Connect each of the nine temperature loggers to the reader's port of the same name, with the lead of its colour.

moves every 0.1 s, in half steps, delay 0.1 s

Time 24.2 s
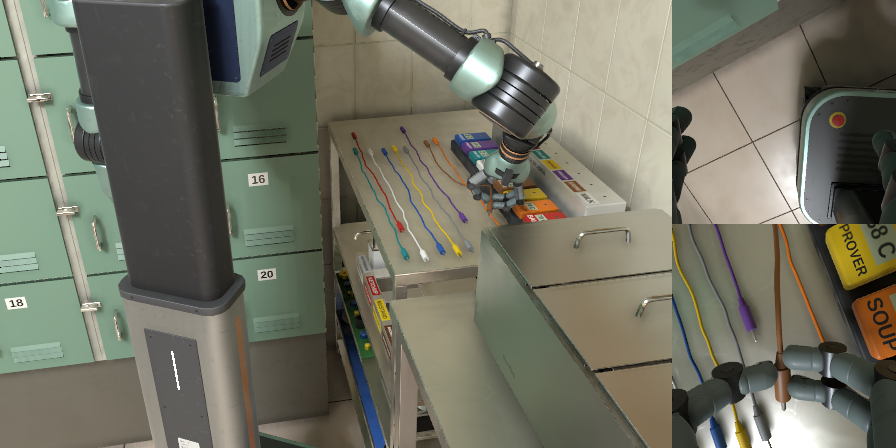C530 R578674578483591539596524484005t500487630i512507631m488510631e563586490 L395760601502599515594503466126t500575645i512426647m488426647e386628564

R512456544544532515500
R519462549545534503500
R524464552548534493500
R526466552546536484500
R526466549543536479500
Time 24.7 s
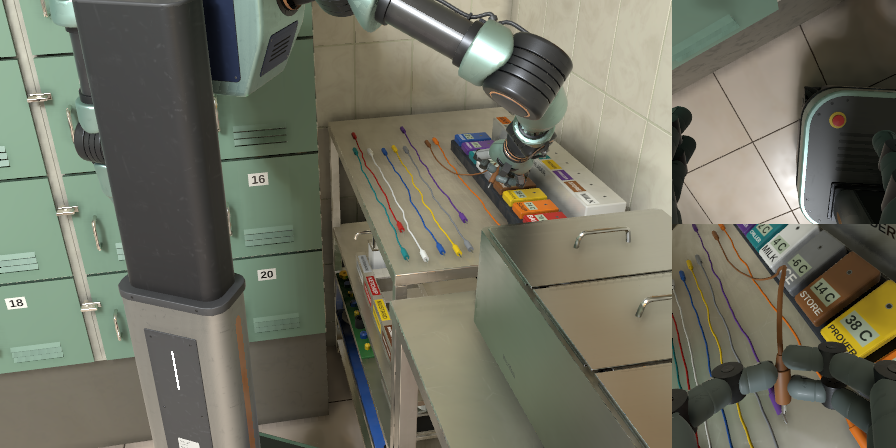C530 R584663592496566575587539470004t500487630i512507630m488510631e565578487 L395760601502599515594503466126t500575645i512426647m488426647e386628564

R527466545539536477500
R528468540536538475500
R528474536532540474500
R528480533526544475500
R529490529519550477500
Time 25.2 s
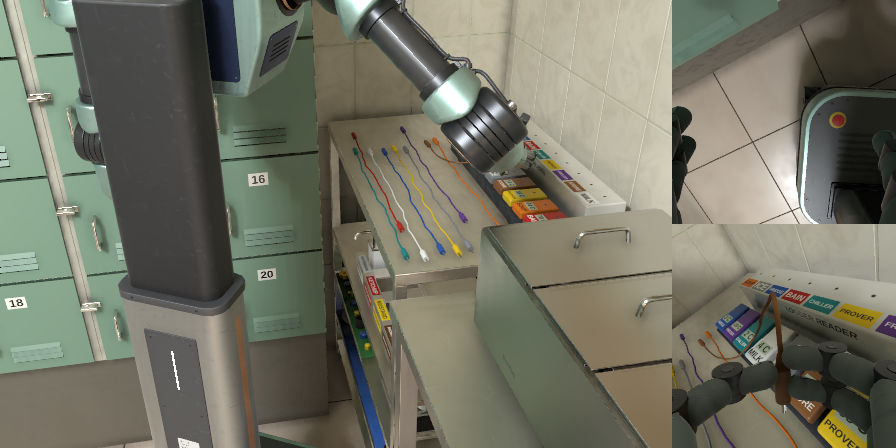C530 R594655603537534586581533452004t500487630i512507631m488510631e551596485 L395760601502599515594503466126t500575645i512426647m488426647e386628564

R530502527514552478500
R532516524502552477500
R534526525493554475500
R532530524485552477500
R527530520481550476500
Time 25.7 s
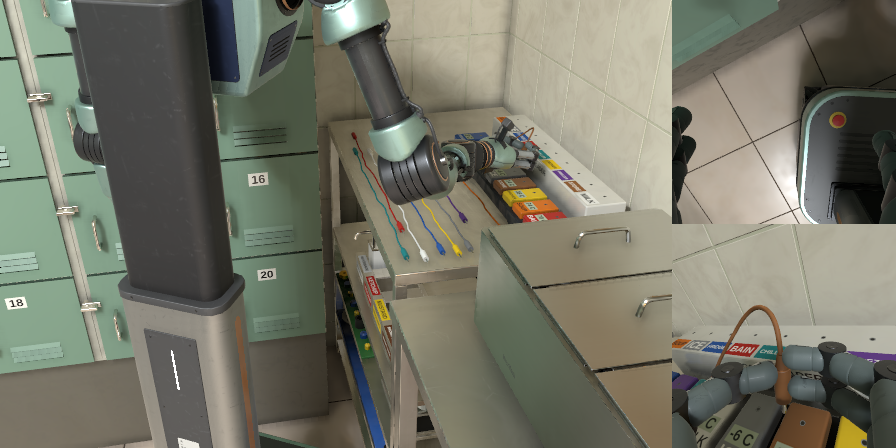C530 R604658610579517558555519419004t500487630i512507630m488510631e529620504 L395760601502599515594503466126t500575645i512426647m488426647e386628564

R517524515479544477500
R504518511484534481500
R499520504491520488500
R498524499
R499518494
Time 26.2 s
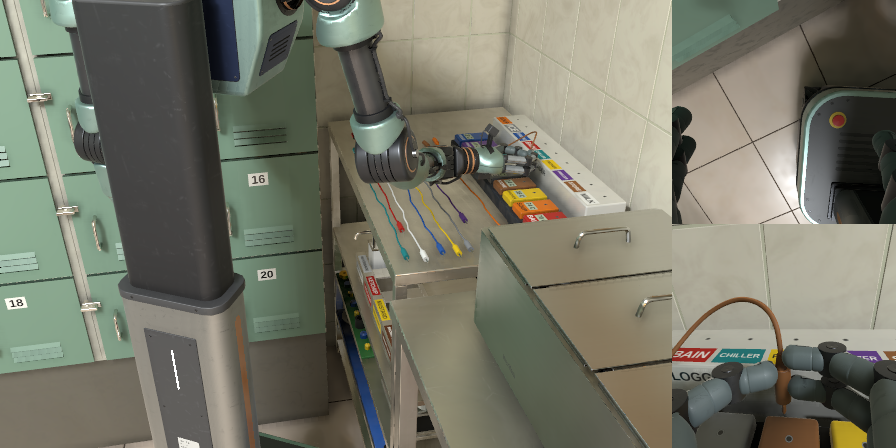C530 R607665613595509529529500404004t500487630i512507630m488510631e520626531 L395760601502599515594503466126t500575645i512426647m488426647e386628564

hold
hold
hold
hold
R489502494499500502500
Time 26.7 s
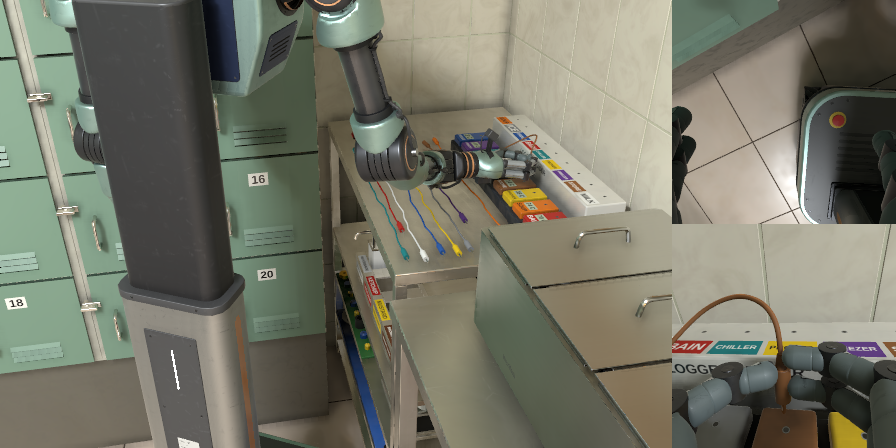C530 R608667613595509529530500404004t500487629i512507631m488510631e520625532 L395760601502599515594503466126t500575645i512426647m488426647e386628564

R482504491496500505500
R488506493
R500506497
R506508502
R508510503
